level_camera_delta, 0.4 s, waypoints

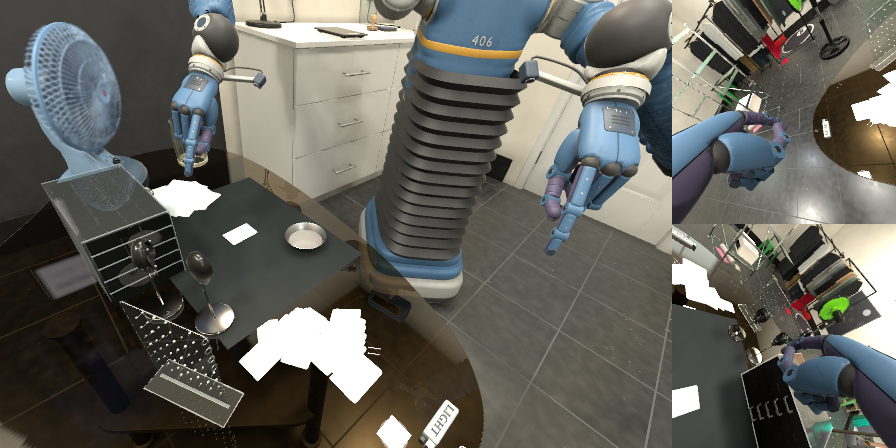R -251 309 597, -14 98 -14, -8 -15 -99, 0, tips 35 90 107, 30 119 141, 6 31 68, -9 29 62. L 324 234 364, -3 100 1, 25 0 97, 0, tips 35 -90 107, 30 -118 141, 6 -31 68, -9 -29 62. Camera 1066, 6 61 79, 100 -9 0

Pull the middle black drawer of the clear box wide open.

R463588572466515532500t500500500i500500500m500499501r500500500 L350537563500555509500t500500500i500500500m500500501r500500500
